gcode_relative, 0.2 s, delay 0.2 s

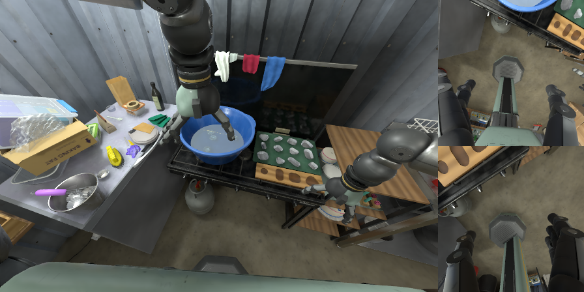R 367 -380 981, 0 0 -100, -59 -81 0, 126, tips 0 -73 145, 23 71 147, 0 71 147, -23 71 147. L 411 57 1254, 0 -3 -100, 11 -99 3, 126, tips 0 73 145, 23 -103 129, 0 -71 147, -23 -103 129. Base. Head 3 47. Camera 133 0 1524, 68 4 -73, 6 -100 0

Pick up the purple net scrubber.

T1 G91 G1 X0.1 Y0.4 Z0.1 A0.0 B0.0 C0.0 S103.4
T1 M100 (thumb) 0.0 3.7 -0.3
T2 G91 G1 X10.7 Y20.7 Z-15.5 A-4.6 B0.8 C20.0 S97.3
T2 M100 (thumb) 0.0 -4.2 0.2
T2 M100 (middle) 0.0 6.6 0.1
